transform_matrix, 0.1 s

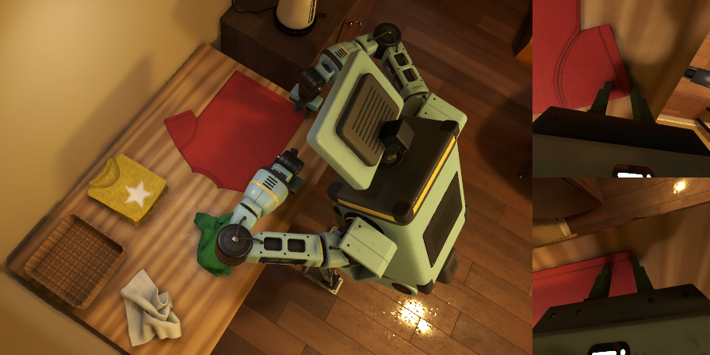R 472 -170 18, 0 0 -100, -100 -3 0, 36. L 367 135 18, 0 0 -100, -100 -3 0, 35. Base. Camera 233 669 1412, 13 -36 -92, -82 -56 10
right matrix: 0.029 -1.000 -0.005 0.472 -1.000 -0.029 -0.002 -0.170 0.002 0.005 -1.000 0.018; gripper: 0.036
left matrix: 0.034 -0.999 0.002 0.367 -0.999 -0.034 0.000 0.135 0.000 -0.002 -1.000 0.018; gripper: 0.035
base: 0.000 0.000 0.000

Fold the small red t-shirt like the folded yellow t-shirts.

right matrix: 0.029 -1.000 -0.004 0.472 -1.000 -0.029 -0.001 -0.170 0.001 0.004 -1.000 0.014
left matrix: 0.034 -0.999 0.003 0.367 -0.999 -0.034 0.000 0.135 0.001 -0.003 -1.000 0.015
